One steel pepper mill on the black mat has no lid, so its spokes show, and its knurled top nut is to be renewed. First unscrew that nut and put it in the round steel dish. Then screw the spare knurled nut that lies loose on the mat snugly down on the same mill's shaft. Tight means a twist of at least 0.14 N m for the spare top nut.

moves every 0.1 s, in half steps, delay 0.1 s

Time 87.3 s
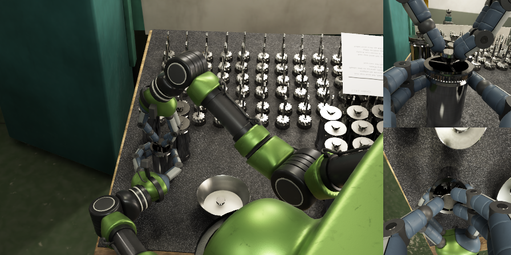C543 R473754516500600500597500474009t500487645i512513646m488514647e550728457 L473765514519501598598500481045t500531645i512468646m488470646e485735392

R500508500
R500506500t500492501i500505500m500501500
R500496500500502500500t500489500i500511501m500507500
R500486500500494500500t500489499i500512500m500508499
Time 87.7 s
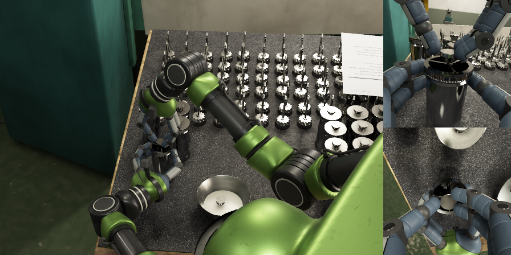C543 R473754516500600500596500474016t500481647i512514646m488515647e550728457 L473765514519501598598500481045t500531645i512468646m488470646e485735392

R500482500500456500500t500496499i500508500m500508499
R502486498500410500500t500501499i500501500m500503500
R502494498500376500500t500504499
R502496498500358502500i500498500
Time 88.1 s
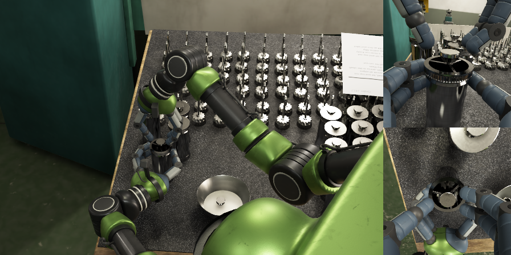C543 R473752516501600500600499502031t500475646i512523647m488523646e549727459 L473765514519501598598500481045t500531645i512468646m488470646e485735392

R500498498498352502500m500499500
R500500498498358502500
R500508498498398502500
R500518498498442502500
